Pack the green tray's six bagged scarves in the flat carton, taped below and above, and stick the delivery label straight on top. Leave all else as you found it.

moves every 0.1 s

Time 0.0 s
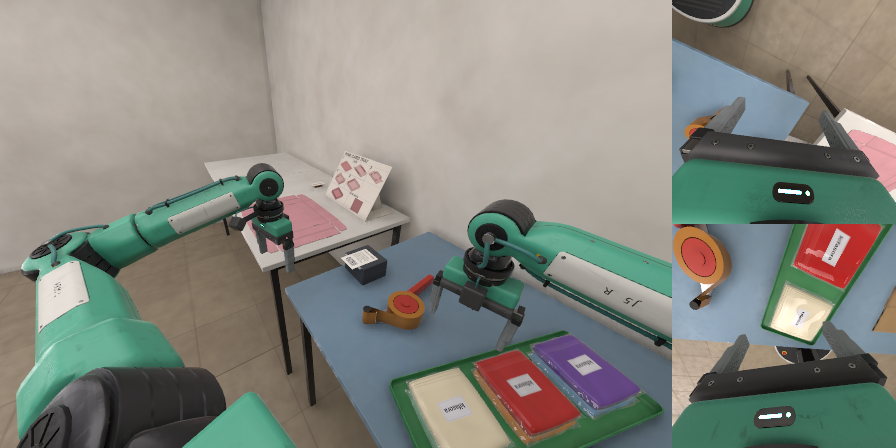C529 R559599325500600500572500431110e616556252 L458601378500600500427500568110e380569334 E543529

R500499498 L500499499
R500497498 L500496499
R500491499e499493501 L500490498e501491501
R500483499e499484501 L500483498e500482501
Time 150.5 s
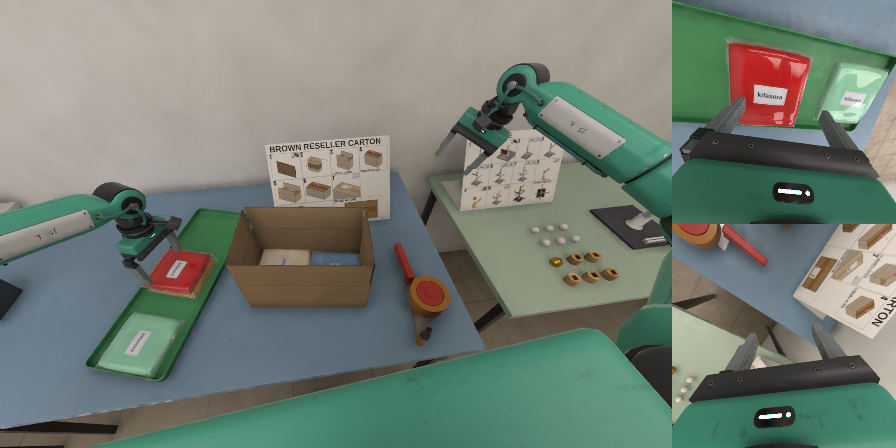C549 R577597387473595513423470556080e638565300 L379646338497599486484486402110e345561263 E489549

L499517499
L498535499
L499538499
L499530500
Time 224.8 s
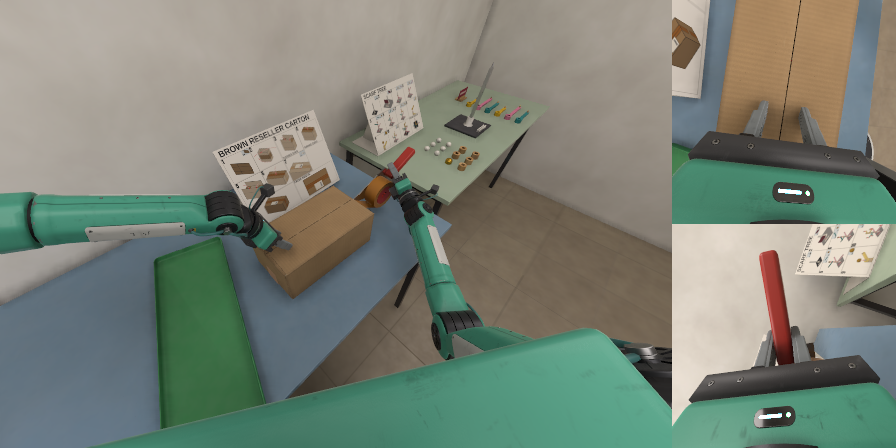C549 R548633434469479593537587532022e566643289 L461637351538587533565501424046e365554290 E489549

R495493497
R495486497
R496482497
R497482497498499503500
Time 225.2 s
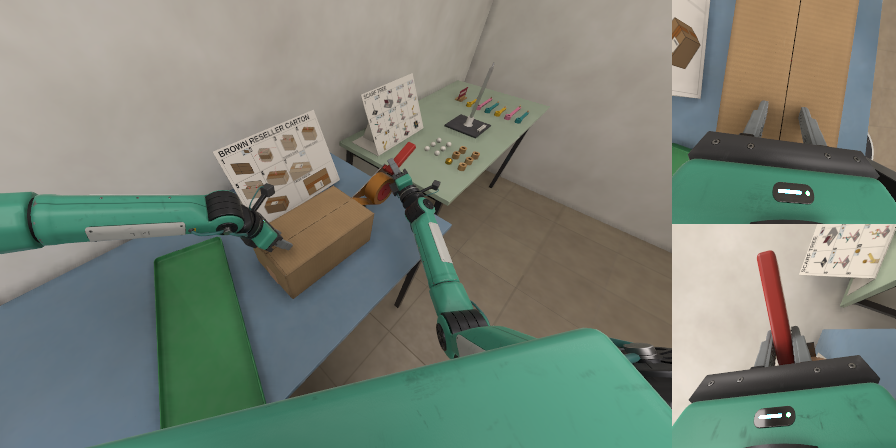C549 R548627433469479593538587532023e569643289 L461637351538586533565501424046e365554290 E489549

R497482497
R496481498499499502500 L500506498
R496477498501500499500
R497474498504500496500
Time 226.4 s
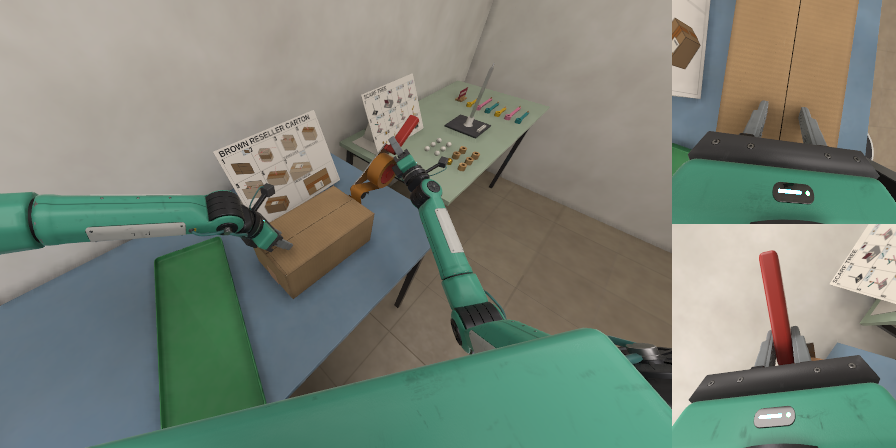C549 R545605431464471589550574544022e577640292 L462637352538586533565501424046e365554291 E489549

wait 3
R500499500
R500499500500500500500
hold
hold
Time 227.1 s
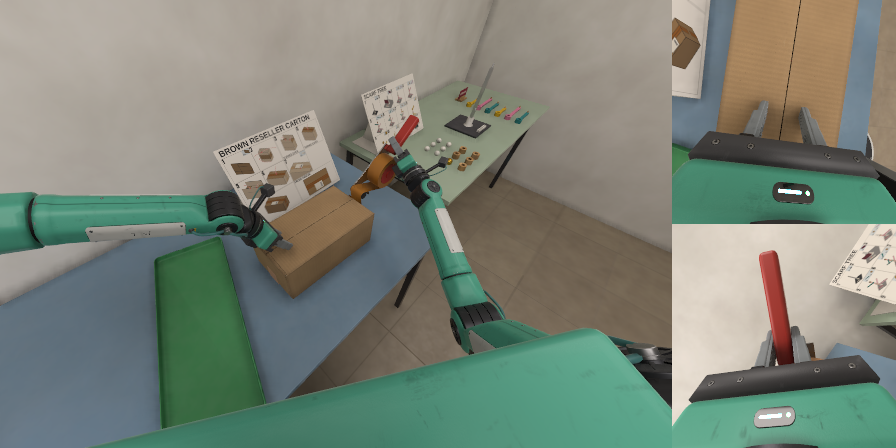C549 R546606432464471589551574544022e577640292 L462637352538586533565501424046e365554291 E489549

R495488495503500497500e503498502
R491478491507500493500e503498502
R489475490508500491500e502498502
R488476490508500491500e499499502
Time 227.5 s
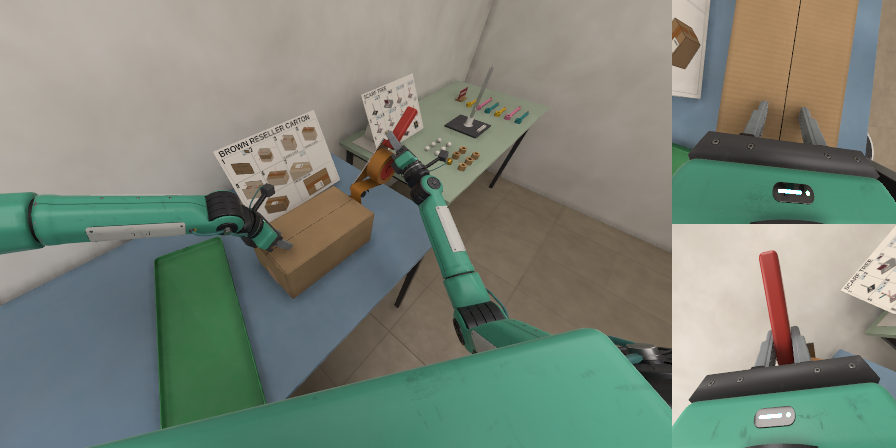C549 R542598428461467586558564551022e579639292 L462637352538586533565501424046e365554291 E489549

R487478488508500491500e497500501
R485481486508500491500e496502499
R483484484508500492500e494503498
R482486484508500492500e493504497
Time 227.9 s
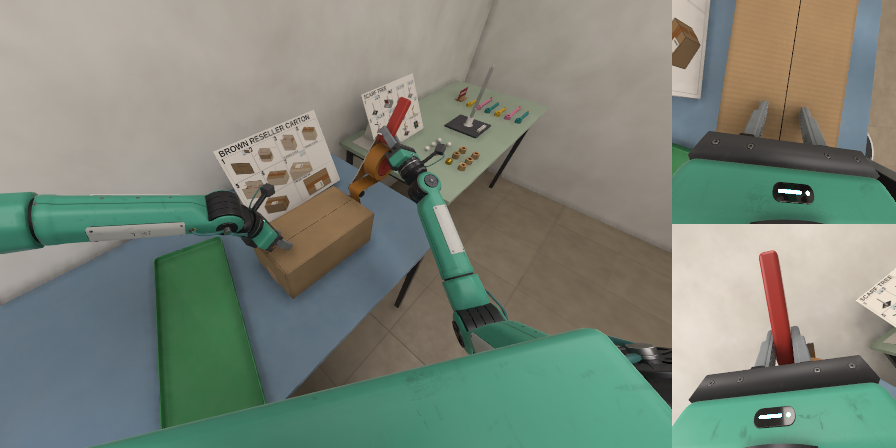C549 R535590423456463582566549557022e578640291 L462637352538586533565501424046e365554291 E489549

R481486483508500492500e493503497
R482488484508500492500
R487496487506500494500
R491504491503499496500
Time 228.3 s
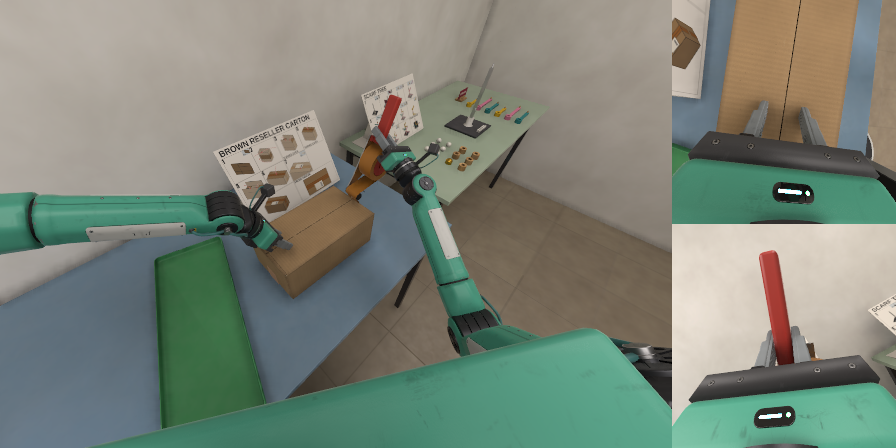C549 R529588417452460578571536561022e575642289 L462637352538586533565501424046e366554291 E489549

R495510495
R497511497501500500500
R493507494
R487504489
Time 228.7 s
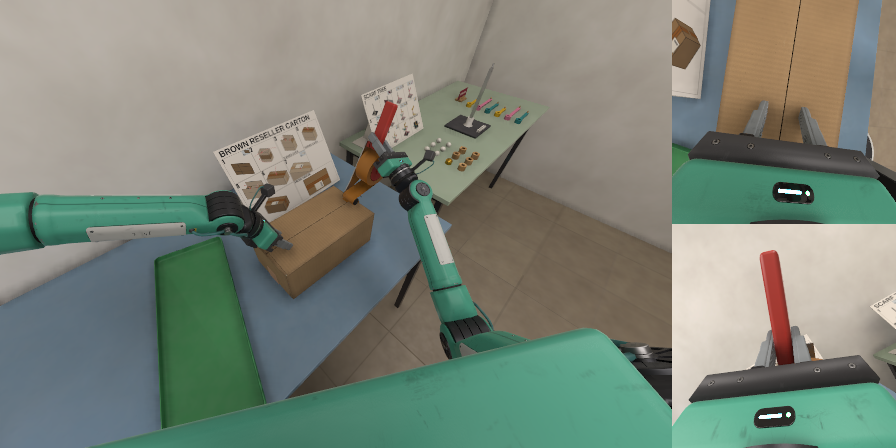C549 R526591415452460578570536561022e571644286 L462637352538586533565501424046e366554291 E489549

R484503485
R484502485
R484502485
R484502485
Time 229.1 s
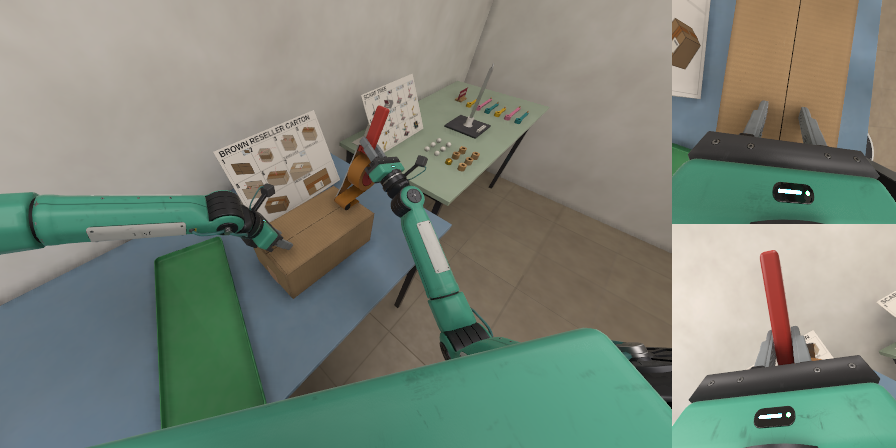C549 R519592409452460578570537561022e570646283 L462637352538586533565501424046e366554291 E489549

R483502485e499504492
R483502485
R484503485
R484503484
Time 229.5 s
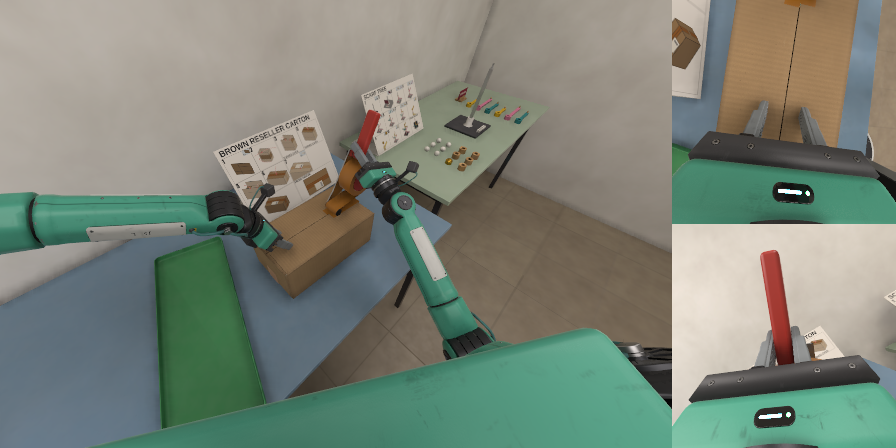C549 R512592403453460578570537561022e572647280 L462637352538586533565501424046e366554291 E489549

R483502484
R485502486
R490502491
hold
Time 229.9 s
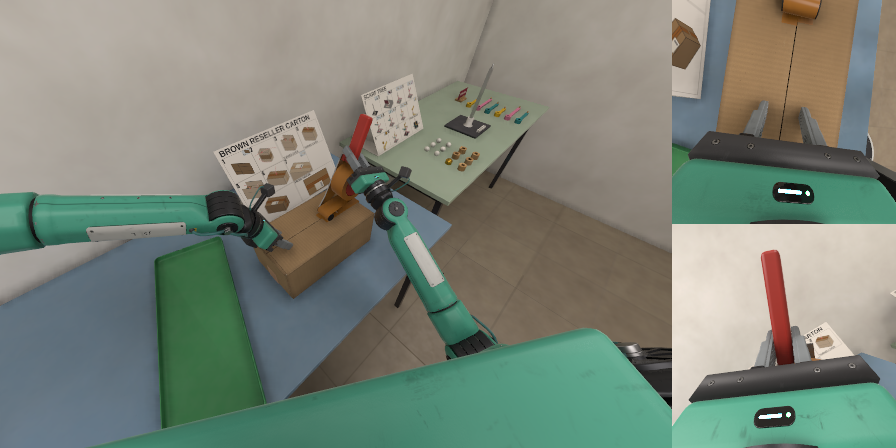C549 R507592399453460578570537561022e573647278 L462637352538586533565501424046e366554291 E489549

R499501498
hold
R499501498 L500504498499500500474
R495501495 L498495499500503499500
R491501491 L496486501500507497500
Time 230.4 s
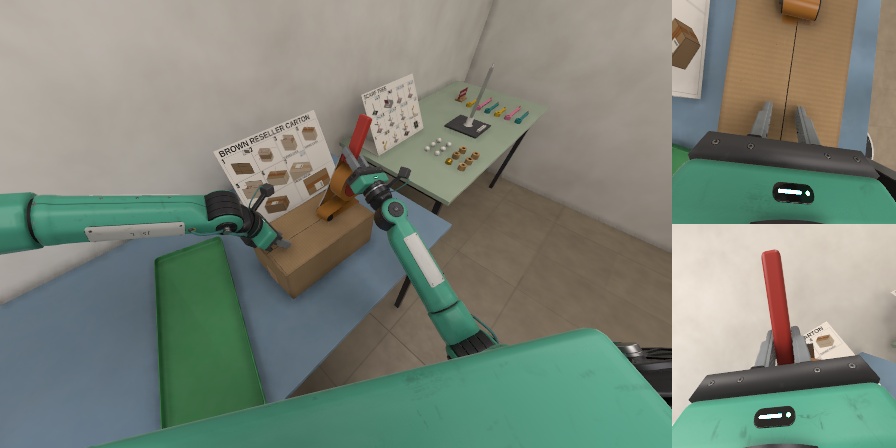C549 R507592398452460578570537561022e574647278 L461637352539586533564500423023e365554290 E489549

R490500489 L494485506502513492500
R490500488 L491492508504519489500
R489500488 L488498510505521487500e485535482
R489500489e502500499 L487498511505522487500e489549482
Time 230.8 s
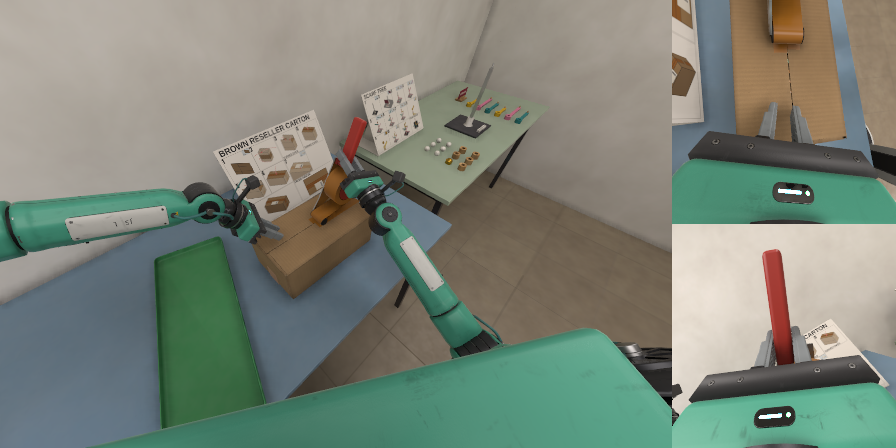C549 R503592394453460578570537561023e577647278 L458633355558578524543496410020e359560284 E489549

R489500489e499500498 L487499510505523487500e496549486
R489500489e495502496 L487499509506523486500e503541493
R489500488e495503496 L488500509506522487500
R490499488e496503496 L489503508505520488500
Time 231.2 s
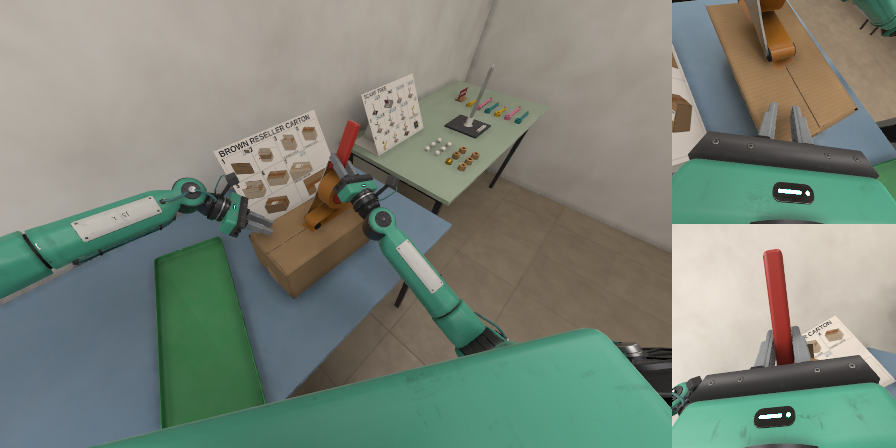C549 R498593391453460578570537561023e579646279 L452633360577564506510497401020e359578280 E489549

R490499489e495502496 L494510504503513492500
R490500489e495502497 L498515501
R487500486e494503496 L501511499501501499500
R485500484e493504496
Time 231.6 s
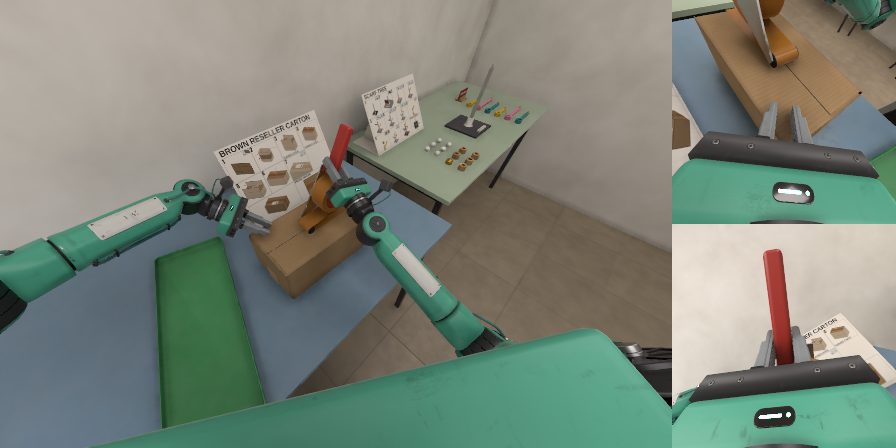C549 R493593386452460578570536561023e579646278 L450637361582557498498500400020e362584281 E489549

R484501484e493504496
R484501485e493503497
R483501485e493503497
R483501485e492503496
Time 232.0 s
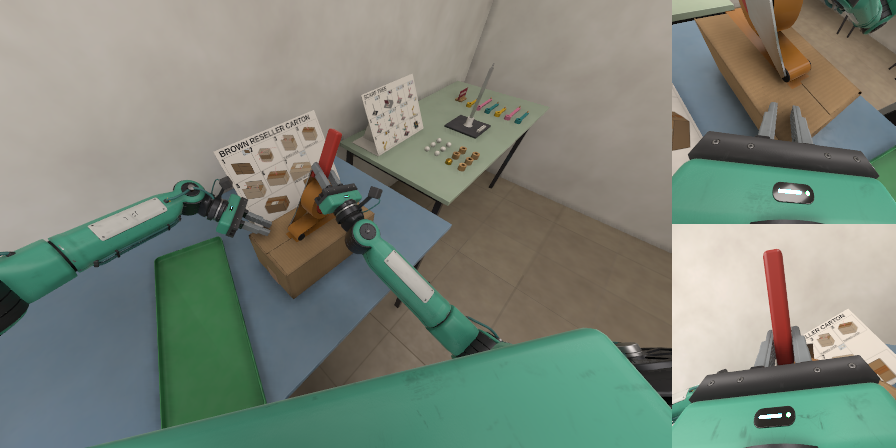C549 R486593380452460578570536561023e576647278 L450637362583556498498500400020e363585282 E489549

R483501485501500498500e491504495 L500506498
R484501485e491504495
R484502484
R484502485
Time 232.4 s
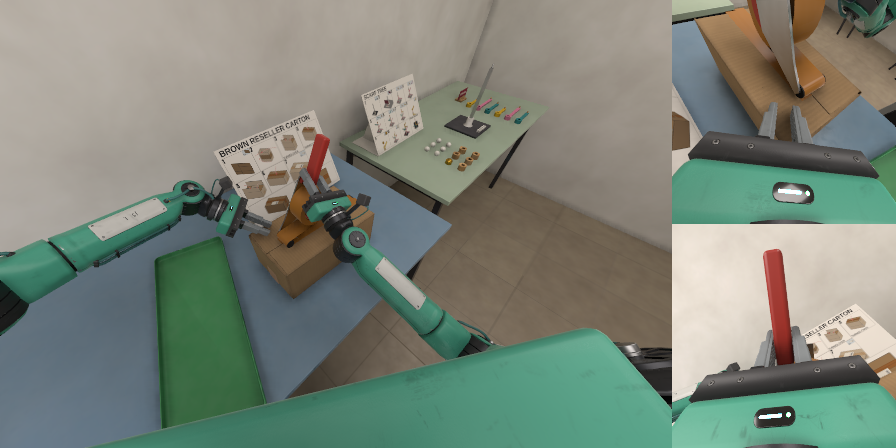C549 R479593374452460578570536561023e572648276 L450636362583556498498500400020e363585282 E489549

R484502485
R484502485
R483502484
R483501484
